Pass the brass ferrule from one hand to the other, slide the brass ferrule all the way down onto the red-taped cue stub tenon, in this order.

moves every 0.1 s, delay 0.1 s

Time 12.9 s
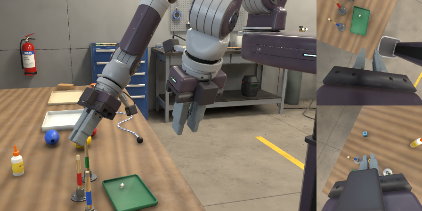C515 R453564419454574452429501570009e519466463 L514546399485594531590500543024e557432387

hold
hold
hold
hold
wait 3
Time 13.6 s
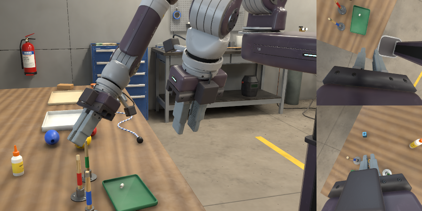C515 R453564419453574452429500570009e519466463 L514546399485594531590500543024e557432387

hold
hold
L501500501
hold
hold
L502499500
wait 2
R502503501501500500500
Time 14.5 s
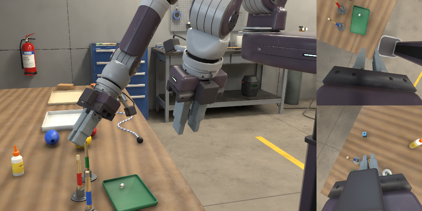C515 R453564419453574452429500570009e519466463 L514546399485594531590500543024e557432387

R503508502501501500500
R503511502
R502510501500500501500
R501508501
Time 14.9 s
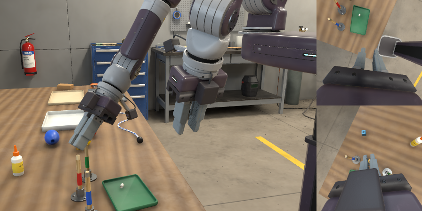C515 R453567420453575453429500571009e519468463 L514546399485594531590500543024e557432387

R501505500
R501503499
R500501499501500499500
R499501498503500496500
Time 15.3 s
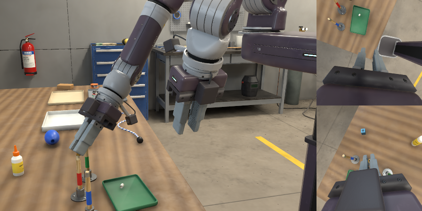C515 R453570420452574453429499571009e519471463 L514546399485594531590500543024e557432387

R499502497505500495500
R500502498506500494500
R500502499506500494500
R501502499506500494500
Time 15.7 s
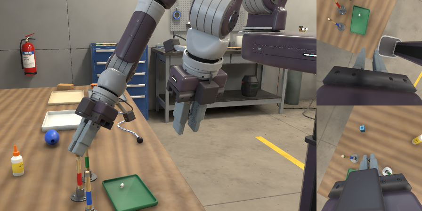C515 R452571419458581458429500570009e514468460 L514546399485594531590500543024e557433387

R501502500506500495500
hold
hold
hold
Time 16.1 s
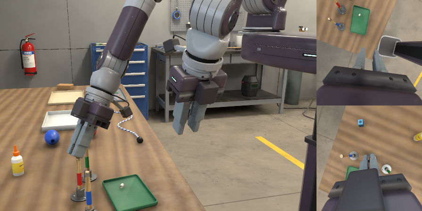C515 R452572419465587465429499570009e509465456 L514546399485594531590500543024e557432388

R502498500500500500500
hold
R502500500500497500500
R502502500500492500500
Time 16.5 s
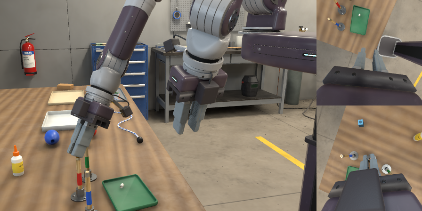C515 R452572419464587465429499570009e509464456 L514546399485594531590500543024e557432388

R502504500500488500500
R502505500500486500500
R502504500500489500500
hold
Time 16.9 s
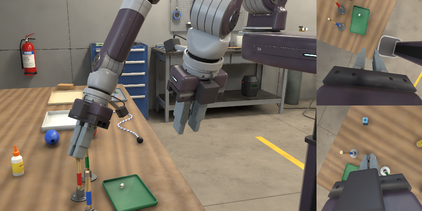C515 R453573419471587459419500558009e506466458 L514546399485594531590500543024e557432387

R501502500501499500500
hold
hold
hold
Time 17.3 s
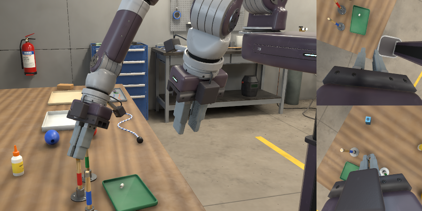C515 R453573419473587458416500554009e506466458 L514546399485594531590500543024e557433387

R501502500500500500521
hold
R501501500
hold
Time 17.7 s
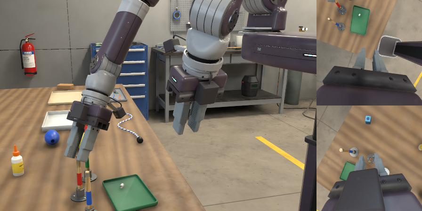C515 R452574419473587458416500554030e505467458 L514546399485594531590500543024e557433387

hold
hold
hold
hold
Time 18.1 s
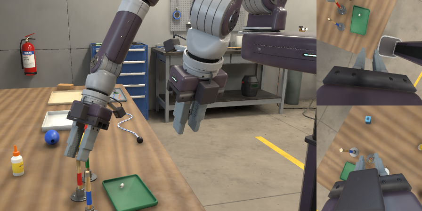C515 R453574419473587458416500554030e506467458 L514546399485594531590500543024e557432388

R501487500
R502473501
R504462506
R506457511
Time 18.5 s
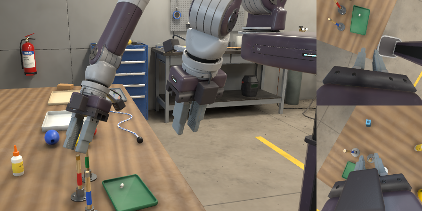C515 R453565420472587458416500555030e507458459 L514546399485594531590500543024e557432388

R508458516
R509465519
R509473518
R507478514
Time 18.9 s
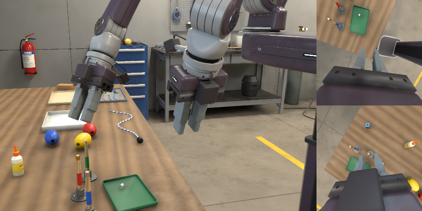C515 R456549427472586458416499555030e511443464 L514546399485594531590500543024e557432387

R505488508
R503496502
R502499500
hold
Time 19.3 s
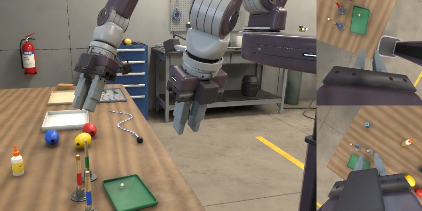C515 R456547429473587458416500555030e512441466 L514546399485594531590500543024e557432387

hold
hold
hold
hold
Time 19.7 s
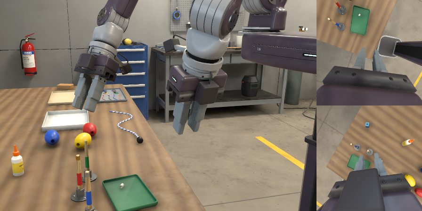C515 R456547429473587458416500554030e512440466 L514546399485594531590500543024e557432387

hold
hold
hold
hold
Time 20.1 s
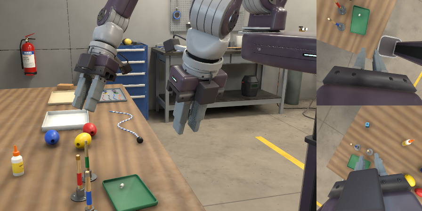C515 R456547429473587458416500554030e512440466 L514546399485594531590500543024e557432387

done
